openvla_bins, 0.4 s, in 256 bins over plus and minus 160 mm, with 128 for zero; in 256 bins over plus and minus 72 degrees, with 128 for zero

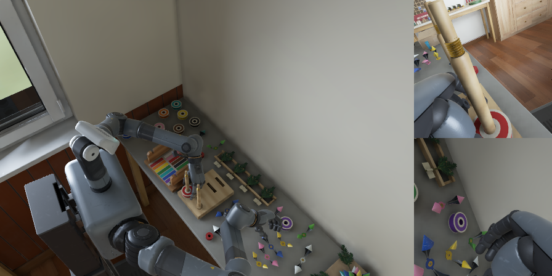R 245 369 1406, 36 81 46, 67 -57 47, 31, tips 17 23 124, 26 70 125, 6 71 125, -15 70 121. L -80 235 1621, -30 72 63, -49 -68 54, 48, tips 17 -2 124, 28 -90 125, 6 -43 72, -13 -41 63. Camera 1479, -1 -62 -78

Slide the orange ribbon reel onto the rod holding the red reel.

128 128 128 128 128 128 84 128 128 128 128 128 128 128 128 128 128 128 128 128 88 77 128 128 128 128 128 128 128 128 128 128 128 128 128 128 128 129
